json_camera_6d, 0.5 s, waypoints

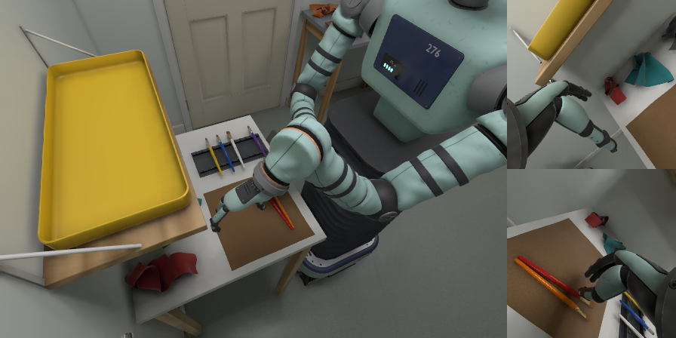R 54 68 756, -3 59 80, -91 31 -26, 21, tips 13 22 105, 18 56 106, 3 56 106. L -28 92 509, -3 59 80, 92 -31 26, 81, tips 13 10 103, 18 -89 104, 3 -90 105. Base. Camera 709, 3 -59 -80
{"right": {"position": [0.054, 0.068, 0.756], "rotation": [0.407, 0.742, -0.533, -0.913, 0.313, -0.262], "gripper": 0.021, "thumb": [0.013, 0.022, 0.105], "index": [0.018, 0.056, 0.106], "middle": [0.003, 0.056, 0.106]}, "left": {"position": [-0.028, 0.092, 0.509], "rotation": [-0.402, -0.742, 0.536, 0.915, -0.309, 0.259], "gripper": 0.081, "thumb": [0.013, 0.010, 0.103], "index": [0.018, -0.089, 0.104], "middle": [0.003, -0.090, 0.105]}, "base": [0.000, 0.000, 0.000]}

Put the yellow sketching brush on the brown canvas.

{"right": {"position": [-0.089, -0.043, 0.819], "rotation": [0.406, 0.743, -0.532, -0.913, 0.312, -0.261], "gripper": 0.021, "thumb": [0.013, 0.022, 0.105], "index": [0.018, 0.056, 0.106], "middle": [0.003, 0.056, 0.106]}, "left": {"position": [-0.028, 0.092, 0.509], "rotation": [-0.402, -0.742, 0.536, 0.915, -0.309, 0.259], "gripper": 0.081, "thumb": [0.013, 0.010, 0.103], "index": [0.018, -0.089, 0.104], "middle": [0.003, -0.090, 0.105]}, "base": [0.000, 0.000, 0.000]}
